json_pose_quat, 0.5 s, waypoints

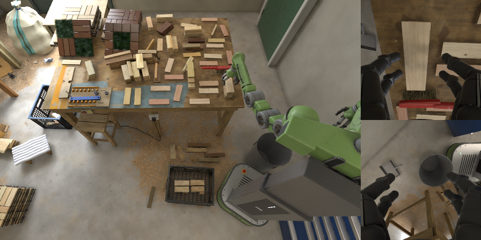R 559 -147 935, 0 0 -100, -100 0 0, 90, tips 18 -53 147, 18 53 147, -18 53 147, -18 -53 147. L 488 625 873, -1 0 -100, -59 81 0, 71, tips 18 44 147, 18 -43 147, -18 -43 147, -18 44 146. Base. Camera -530 438 2091, 38 24 -89, 55 -83 2
{"right": {"position": [0.559, -0.147, 0.935], "rotation": [0.001, 0.707, -0.707, -0.002], "gripper": 0.090, "thumb": [0.018, -0.053, 0.147], "index": [0.018, 0.053, 0.147], "middle": [-0.018, 0.053, 0.147], "ring": [-0.018, -0.053, 0.147]}, "left": {"position": [0.488, 0.625, 0.873], "rotation": [0.003, 0.308, -0.951, 0.000], "gripper": 0.071, "thumb": [0.018, 0.044, 0.147], "index": [0.018, -0.043, 0.147], "middle": [-0.018, -0.043, 0.147], "ring": [-0.018, 0.044, 0.146]}, "base": [0.000, 0.000, 0.000]}

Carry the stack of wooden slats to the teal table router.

{"left": {"position": [0.501, 0.619, 0.797], "rotation": [0.003, 0.305, -0.952, -0.001], "index": [0.018, -0.044, 0.147], "middle": [-0.018, -0.044, 0.147]}}
